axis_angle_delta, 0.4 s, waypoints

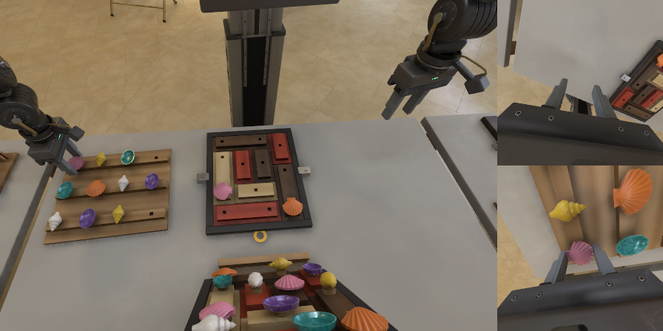R 341 -572 817, 0 -1 -100, 100 -3 0, 47. L 429 240 981, 0 0 -100, 17 -99 0, 47. Camera 790 -165 1393, -54 9 -84, 15 99 1

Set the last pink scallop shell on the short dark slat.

right position: 0.0 0.0 0.9; gripper: 4.3
left position: 0.0 0.0 0.0
